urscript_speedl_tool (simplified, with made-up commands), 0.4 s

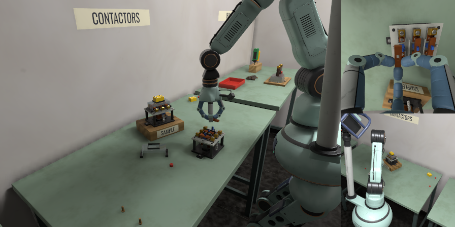R 158 396 813, 6 100 -5, -93 4 -35, 12, tips 0 -15 132, 12 7 132, -11 6 132. Base. Camera 512, -1 41 91, 100 3 0

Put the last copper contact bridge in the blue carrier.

speedl(in_tool([0.007, 0.019, 0.038, 0.02, 0.00, -0.09]), a=5)
rq_move(255)
set_thumb([0.000, 0.000, 0.000])
set_index([0.000, 0.000, 0.000])
set_middle([0.000, 0.000, 0.000])
set_base([0.000, 0.000, 0.000])
